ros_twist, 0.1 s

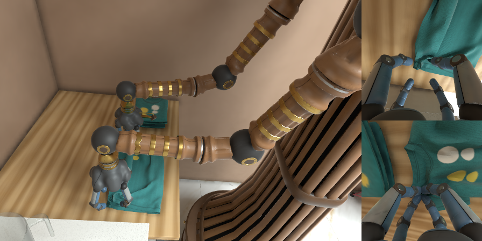R 652 -116 34, 1 -17 -98, 66 74 -12, 4, tips 0 -13 176, 13 -2 175, -2 11 175, -14 2 176. L 620 231 56, 0 0 -100, -46 -89 0, 73, tips 0 47 179, 46 0 179, 0 -46 179, -46 0 179. Camera 415 692 827, 1 -77 -63, -99 -10 12

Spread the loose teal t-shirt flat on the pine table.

right_twist: {linear: {x: 0.000, y: 0.000, z: 0.000}, angular: {x: 0.00, y: 0.00, z: 0.00}}
right_gripper: {position: 0.000}
right_thumb: {thumb_x: 0.000, thumb_y: 0.000, thumb_z: 0.000}
right_index: {index_x: 0.000, index_y: 0.000, index_z: 0.000}
right_middle: {middle_x: 0.000, middle_y: 0.000, middle_z: 0.000}
right_ring: {ring_x: 0.000, ring_y: 0.000, ring_z: 0.000}
left_twist: {linear: {x: 0.025, y: -0.019, z: 0.034}, angular: {x: 0.01, y: 0.01, z: 0.51}}
left_gripper: {position: 0.077}
left_thumb: {thumb_x: 0.000, thumb_y: 0.000, thumb_z: 0.000}
left_index: {index_x: 0.014, index_y: 0.000, index_z: 0.000}
left_middle: {middle_x: 0.000, middle_y: 0.000, middle_z: 0.000}
left_ring: {ring_x: -0.015, ring_y: 0.000, ring_z: 0.000}
